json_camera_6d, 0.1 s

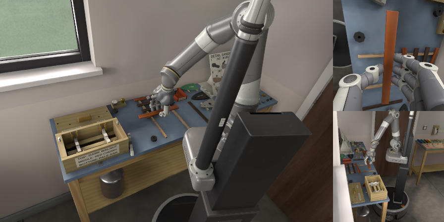R -37 -4 1146, -22 60 77, -46 -76 46, 18, tips 0 -23 176, 30 19 178, 0 19 178, -30 17 179. Base. Camera 866, 11 -77 -63
{"arm": {"position": [-0.037, -0.004, 1.146], "rotation": [-0.863, 0.250, -0.438, -0.455, -0.760, 0.463], "gripper": 0.018, "thumb": [0.000, -0.023, 0.176], "index": [0.030, 0.019, 0.178], "middle": [0.000, 0.019, 0.178], "ring": [-0.030, 0.017, 0.179]}, "base": [0.000, 0.000, 0.000]}

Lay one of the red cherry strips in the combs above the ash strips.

{"arm": {"position": [-0.084, 0.005, 1.121], "rotation": [-0.858, 0.251, -0.449, -0.445, -0.798, 0.406], "gripper": 0.003, "thumb": [0.000, -0.014, 0.173], "index": [0.030, 0.014, 0.177], "middle": [0.000, 0.016, 0.177], "ring": [-0.030, 0.012, 0.177]}, "base": [0.000, 0.000, 0.000]}
